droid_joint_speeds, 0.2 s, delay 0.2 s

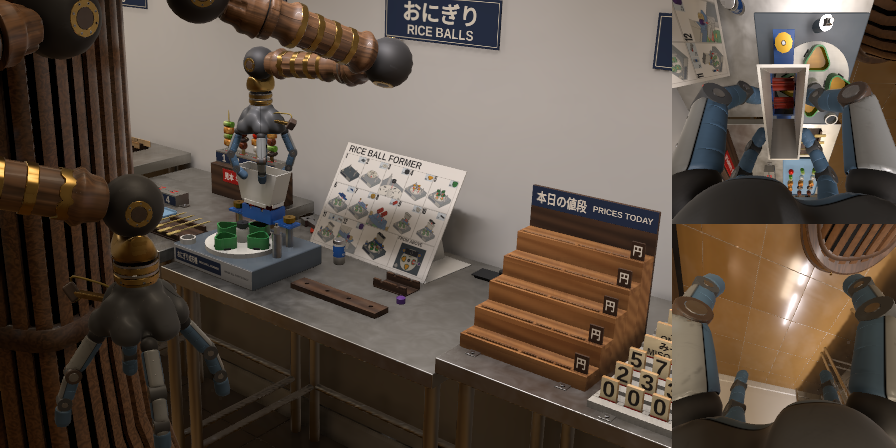R joints 107 84 -126 141 57 -73 2, 300 -444 241, 0 0 -100, 77 64 0, 195, tips 0 -110 179, 109 0 179, 0 109 179, -109 0 179. L joints 34 70 108 121 -64 -86 -49, 33 687 241, 0 0 -100, 35 -94 0, 74, tips 0 47 178, 48 -1 178, 2 -47 178, -47 1 178. Torso joints 517. Base. Camera 875 -1433 883, -27 90 -33, 96 29 1

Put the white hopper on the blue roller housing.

[0.00, 0.00, 0.00, 0.00, 0.00, 0.00, 0.00, 0.00, 0.000, 0.000, 0.000, 0.000, 0.000, 0.000, 0.000, 0.000, 0.000, 0.000, 0.000, 0.000, -0.01, -0.02, 0.03, -0.02, 0.03, 0.02, 0.01, 0.70, 0.000, 0.000, 0.000, 0.000, 0.000, 0.000, 0.000, 0.000, 0.000, 0.000, 0.000, 0.000, 0.000, 0.000, 0.000, 0.00]
